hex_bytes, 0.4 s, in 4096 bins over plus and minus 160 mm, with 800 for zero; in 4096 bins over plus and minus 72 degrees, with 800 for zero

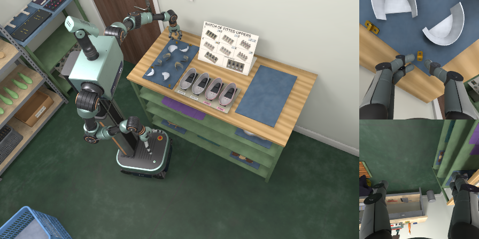R -367 1560 740, 36 93 -7, 44 -10 89, 126, tips 0 -75 146, 12 74 147, -12 74 147. L -260 1672 1722, 0 100 0, -99 0 -17, 19, tips 0 19 146, 12 -17 147, -12 -18 147. Base. Camera 1726, -12 86 49, 99 14 0

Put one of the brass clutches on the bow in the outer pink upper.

80080080080080080000080080080080080080080080080080A7FF92D800800800D94800800800800800800800800800800800800
